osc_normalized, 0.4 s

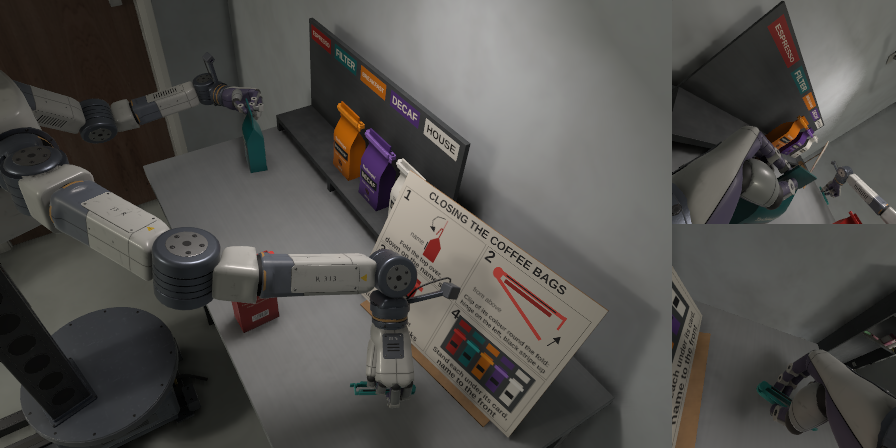R 343 -830 60, 0 1 -100, -67 -74 0, 15, tips 15 28 124, 23 58 126, 6 58 126, -10 41 59, -22 40 54. L 622 -68 158, -48 -87 9, -88 48 0, 0, tips 16 -30 124, 18 -45 124, 6 -43 68, -10 -41 61, -21 -40 55. Base. Camera -31 -1050 891, 50 50 -71, 72 -70 1

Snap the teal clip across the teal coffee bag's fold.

[0.250, 0.543, 0.139, 0.015, -0.028, 0.357, 0.99, 0.000, 0.000, 0.000, 0.000, 0.000, 0.000, 0.000, 0.000, 0.000, 0.000, 0.000, 0.000, 0.000, 0.000, 0.000, 0.000, 0.000, -0.042, 0.000, 0.000, 0.000, 0.99, -0.002, -0.011, 0.000, 0.003, 0.009, 0.001, 0.000, -0.006, -0.008, 0.000, 0.000, 0.000, -0.002, 0.000, -0.006, 0.000, 0.000, 0.000]
